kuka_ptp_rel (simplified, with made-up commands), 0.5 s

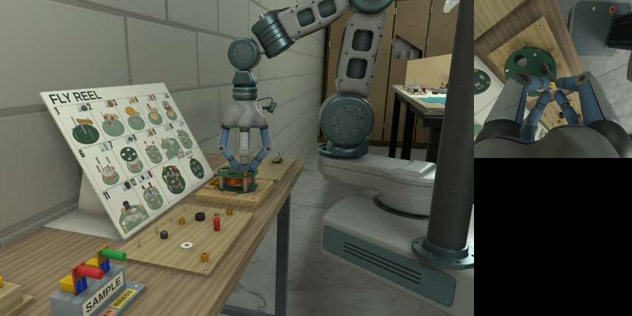R joints -7 -33 -15 137 0 58 -98, 401 167 87, 0 0 -100, -74 68 0, 17, tips 0 -20 156, 19 0 155, 0 17 155, -19 0 155. Torso joints 583. Base. Camera -233 713 317, 75 -62 -25, -64 -77 -1

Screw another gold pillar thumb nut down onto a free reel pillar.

PTP_REL {A1 -13.18, A2 -3.18, A3 -1.94, A4 -1.09, A5 0.18, A6 2.81, A7 15.74}
GRIP(24.0)
SET_thumb({thumb_x 0.0, thumb_y -8.4, thumb_z 3.6})
SET_index({index_x 12.1, index_y 0.0, index_z 6.0})
SET_middle({middle_x 0.0, middle_y 14.1, middle_z 6.1})
SET_ring({ring_x -13.4, ring_y 0.0, ring_z 6.3})
